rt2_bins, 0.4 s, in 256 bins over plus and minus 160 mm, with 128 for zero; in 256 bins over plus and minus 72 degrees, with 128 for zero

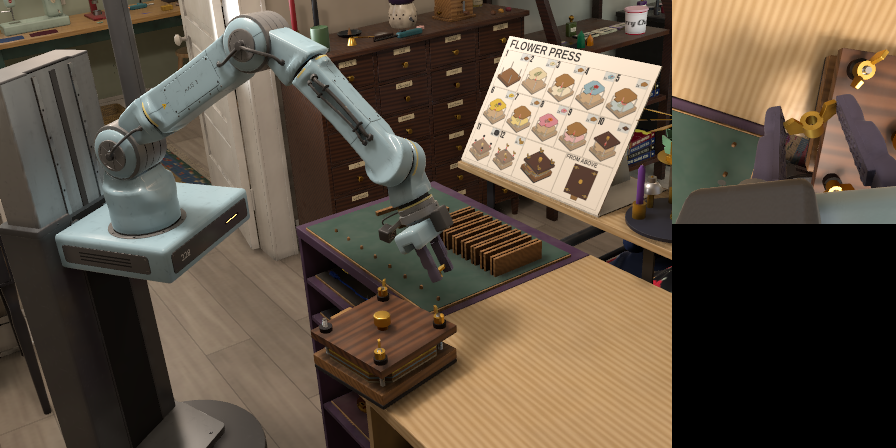R 754 -82 138, 46 -14 -88, -9 -99 12, 37. Base. Camera 1143 -1207 788, -42 80 -42, 90 42 -10

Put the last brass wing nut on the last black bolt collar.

0 115 100 156 130 105 110 157 128 128 128
